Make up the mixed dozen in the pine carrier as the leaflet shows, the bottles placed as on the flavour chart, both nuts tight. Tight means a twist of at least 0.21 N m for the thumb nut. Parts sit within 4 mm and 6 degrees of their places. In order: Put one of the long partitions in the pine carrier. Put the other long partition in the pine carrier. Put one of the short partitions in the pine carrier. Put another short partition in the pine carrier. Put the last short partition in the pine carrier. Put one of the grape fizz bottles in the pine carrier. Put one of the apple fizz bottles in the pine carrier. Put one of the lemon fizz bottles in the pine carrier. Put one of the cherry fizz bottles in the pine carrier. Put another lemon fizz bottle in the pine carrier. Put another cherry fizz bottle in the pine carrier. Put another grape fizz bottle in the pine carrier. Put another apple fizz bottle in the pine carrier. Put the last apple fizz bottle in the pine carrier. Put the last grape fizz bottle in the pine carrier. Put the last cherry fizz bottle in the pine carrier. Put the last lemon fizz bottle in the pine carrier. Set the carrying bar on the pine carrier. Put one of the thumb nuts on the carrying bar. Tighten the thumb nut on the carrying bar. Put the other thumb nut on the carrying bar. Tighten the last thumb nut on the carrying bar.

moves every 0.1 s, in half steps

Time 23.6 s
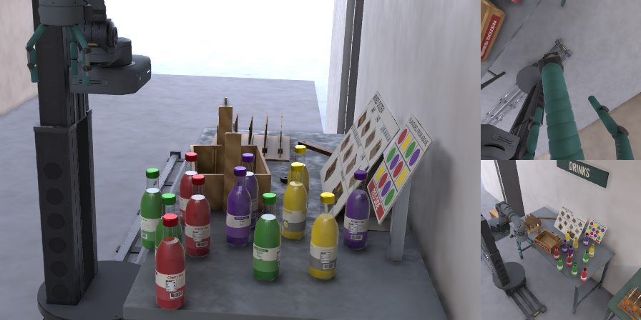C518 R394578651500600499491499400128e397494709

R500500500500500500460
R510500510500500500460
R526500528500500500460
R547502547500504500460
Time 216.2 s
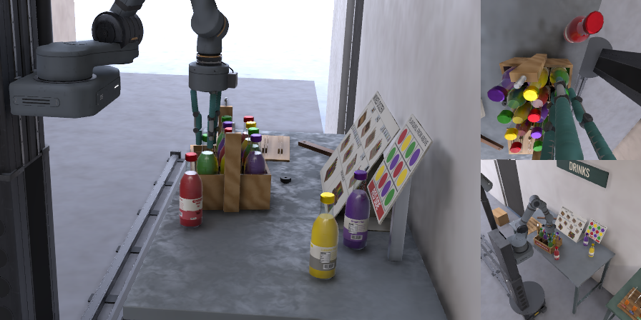C518 R482616660500600500435500424029e456491673

hold
hold
hold
hold
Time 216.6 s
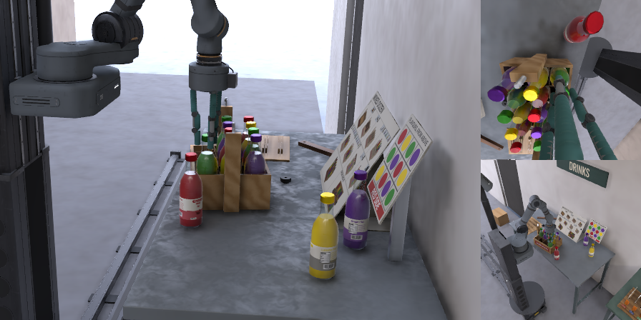C518 R482616660500600500435500424040e456491673

hold
hold
hold
R500492500
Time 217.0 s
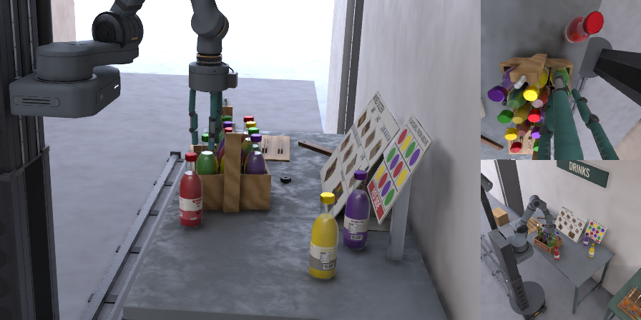C518 R482616660500600500435500424050e456491673

R500470500
R500444500
R500418500
R511406491501502499500
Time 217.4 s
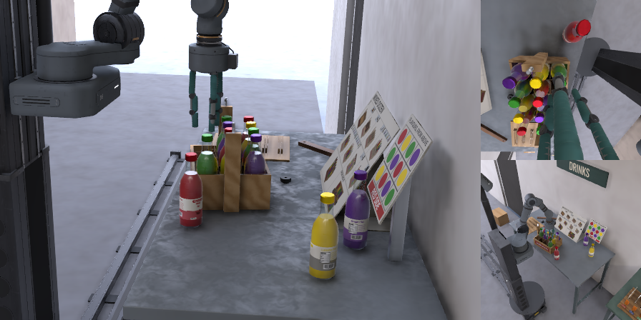C518 R482602660501600500435500424050e448486677

R539414474506506497500
R568438454511514494500
R592470438518524484500
R603492432523532475500
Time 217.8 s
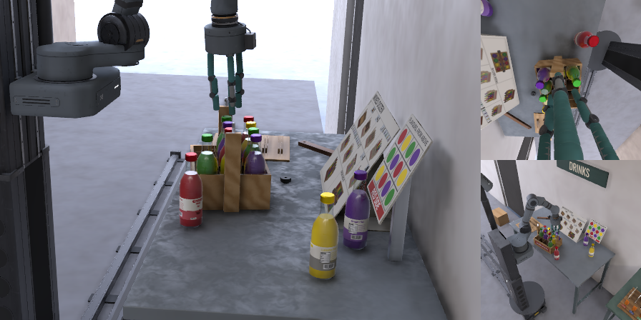C518 R498591649510599509426513434050e447484671

R602502434525538471500
R596508437523540467500
R592512438519540463500
R590514440516540463500
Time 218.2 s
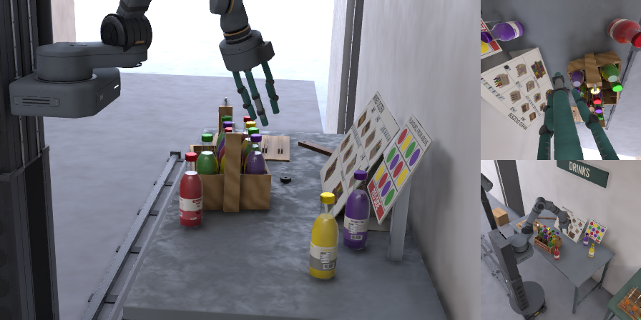C518 R518593636536591518417540462050e456489655

R588516440513540463500
R587518437510540460500
R589522435507540460500e518558475
R592526430505542460500
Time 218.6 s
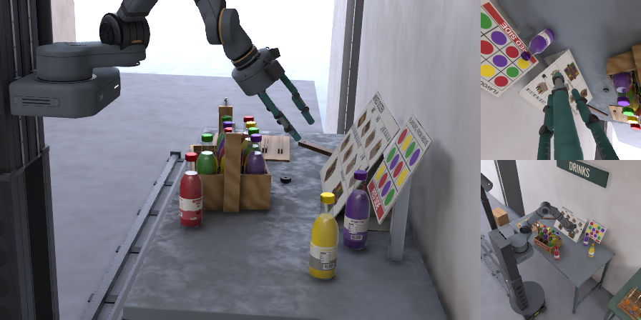C518 R538597622564576510424565490050e461499647

R596534428502540460500
R593542425498538465500
R586546430496530472500
R571548443497522480500
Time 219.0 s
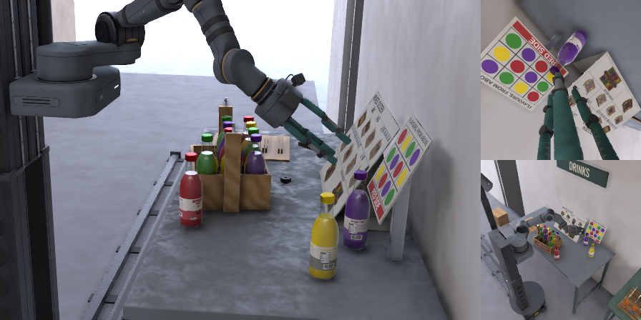C518 R557606607580560494440580506050e468518643

R550546459497512489500
R532540475
R515526487
R504516496
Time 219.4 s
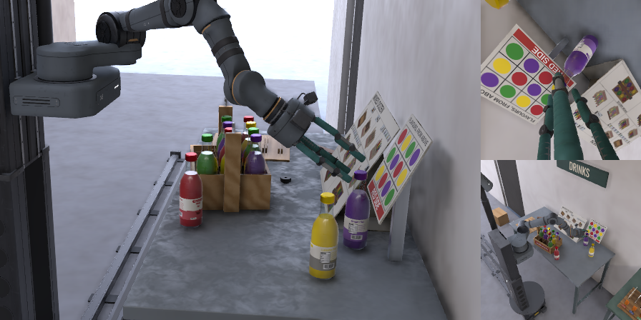C518 R564613603581557491443582507050e473530639

hold
hold
hold
hold
hold
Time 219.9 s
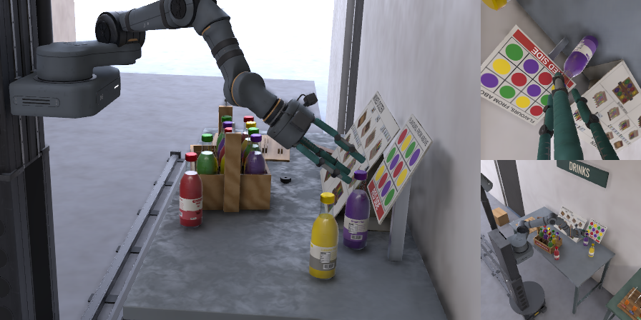C518 R563614603581557490443582507050e473531640

R513512498
R527522498
R534528496
R532528495500502500500
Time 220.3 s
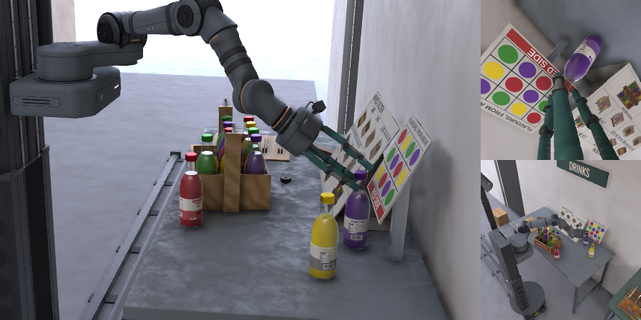C518 R569619602581558491443582507050e477535638

R525520496
R516512498
hold
R501500499
hold
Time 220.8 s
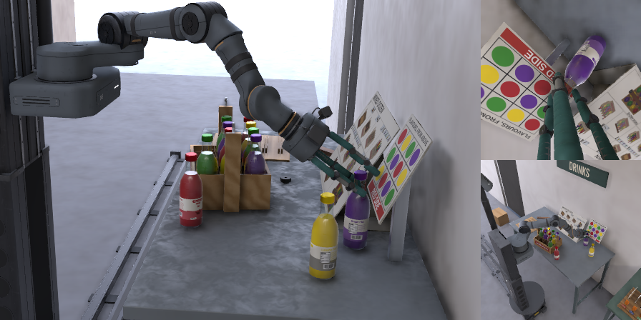C518 R572621602581557490443582507050e479539638

hold
R500500500500500500460
R500500500500500500460
R500500500500500500460
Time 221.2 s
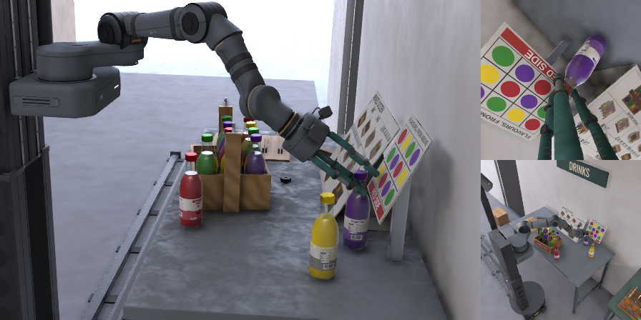C518 R572621602581557490443582507042e479539638

R500500500500500500460
R499502501500500500462
hold
hold
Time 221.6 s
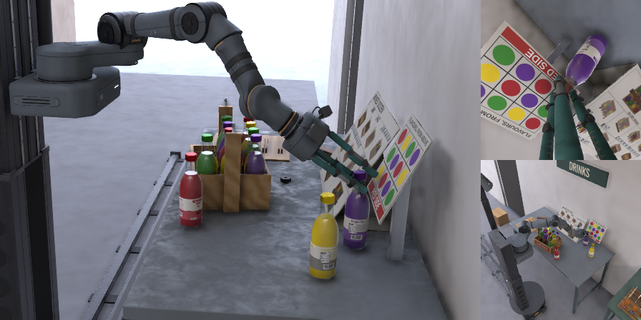C518 R572621602582557490444582507036e479539638

R493500502
R484496502
R472488504
R461480507
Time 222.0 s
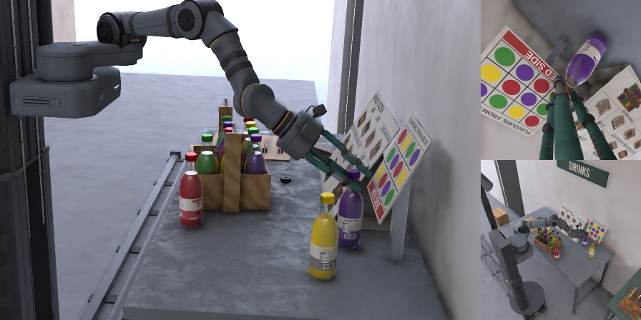C518 R568620602581557490443582507035e477537639

R444480510
R430486513
R427490513
R432494513
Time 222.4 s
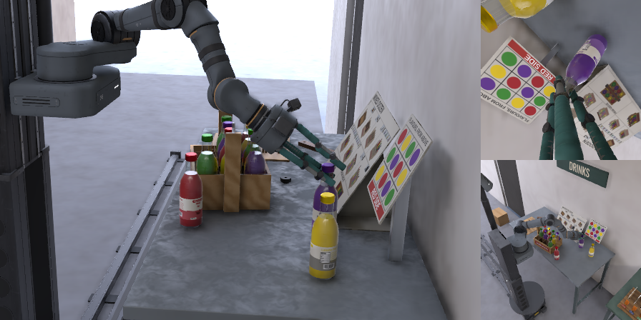C518 R553618605581557490443582507035e468532642

R451508508
R472518504
R487516502
R496506499
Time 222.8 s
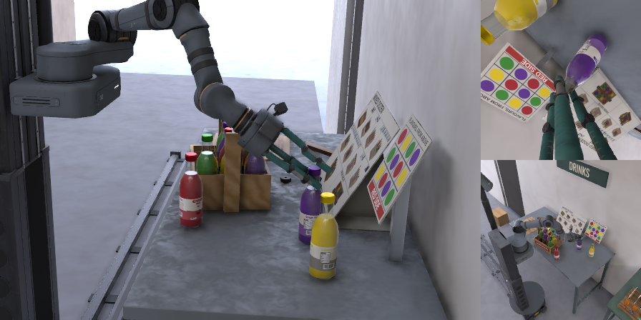C518 R547621606582557490444582507035e463532642

R497506500
hold
hold
R500500500500500500500
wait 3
R500498500
hold
hold
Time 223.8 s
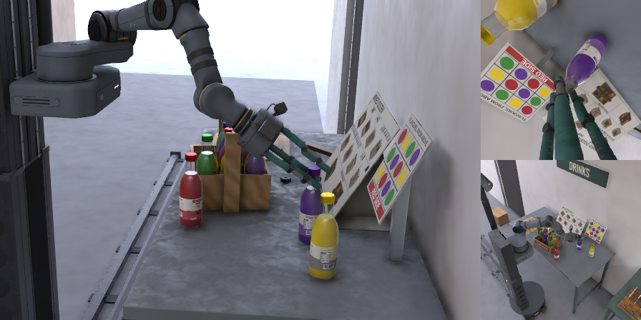C518 R547621606582557490444582507035e463532642

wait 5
R500500500500500500515
hold
hold
hold
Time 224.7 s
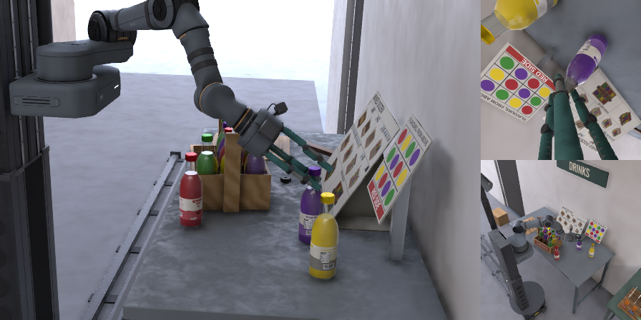C518 R547620606582557490444582507047e463532642

hold
hold
hold
R499504501502500513500
R497508503504500525500
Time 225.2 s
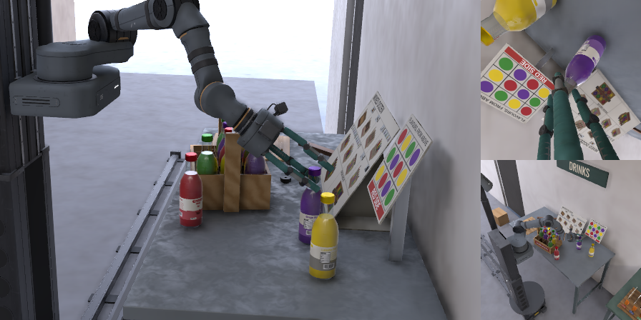C518 R547621607580560490441580508050e464531642

R499506501505500535500
R497504503505498544500
R497500500504500540500e552438480
R497498497502500530500e539460482
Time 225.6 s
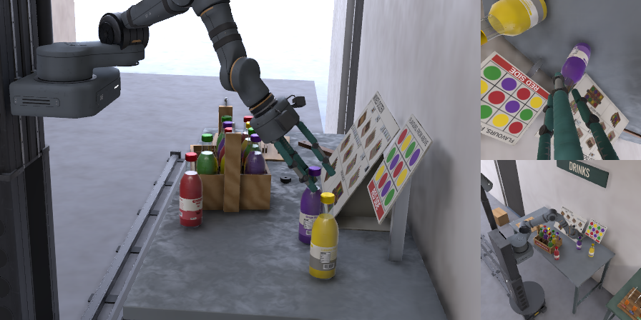C518 R547622607560580492421560510050e474518639

R494498500505500524500
R496498502503500523500
R496502499503500523500e527474468
R499500501505498524500
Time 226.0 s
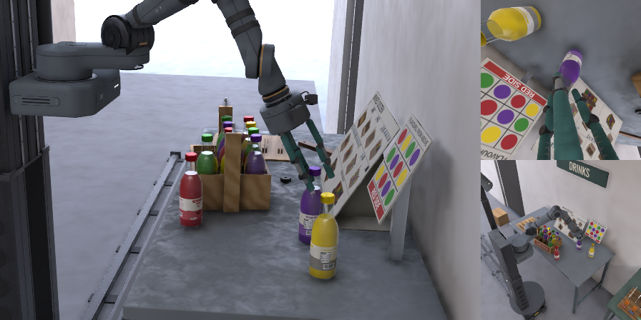C518 R546621607545589494412545511050e481511633

R497498506505498524500
R496498502503500523500
R496500502502502524500
R497498500502500524500
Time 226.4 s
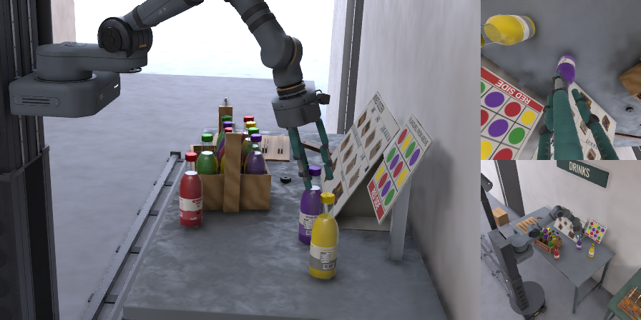C518 R545621607529596497405529512050e485512631

R497500500502500527500
R496498499502500532500
R497498500504500531500
R497498500504500525500
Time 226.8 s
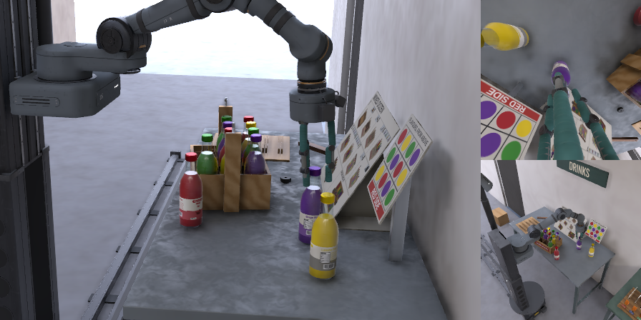C518 R545620607506600499401506512050e491522630

hold
R499500501502500504500
hold
hold
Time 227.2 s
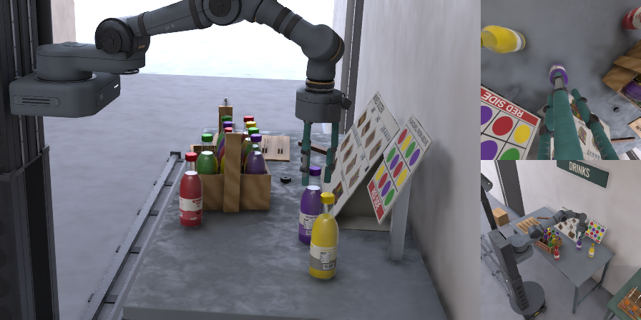C518 R544620607500600500401500513050e493528629

R501500501500500500460
R499500501500500500460
R499500501500500500460
R500500500500500500460
